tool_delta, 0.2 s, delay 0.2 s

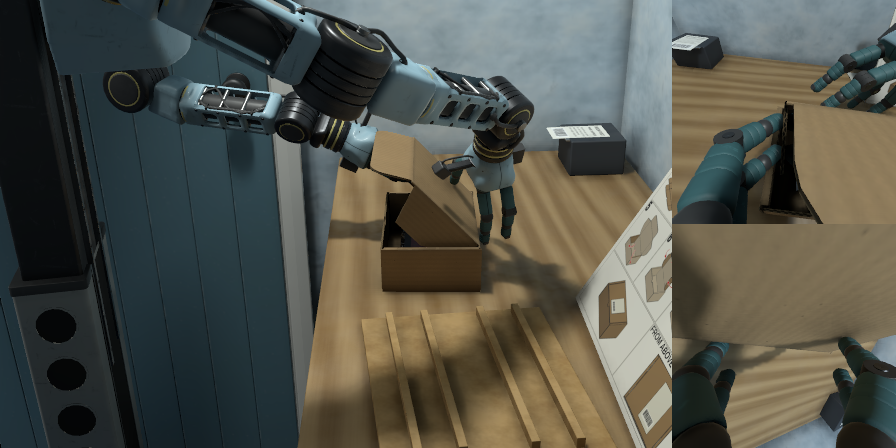R 205 512 1212, -4 86 50, -27 -50 83, 108, tips 18 -62 131, 19 62 131, -19 61 131, -19 -62 131. L 112 486 1322, 90 44 -4, -1 -9 -100, 0, tips 19 8 130, 19 -7 131, -19 -8 130, -19 6 131. Base. Camera 610, -2 40 91, 100 5 0

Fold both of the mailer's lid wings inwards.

R499500500500501499501t500500500i500500500m500500500r500501500 L499496454498500506528t500519500i500481500m500481500r500519500 B500500500
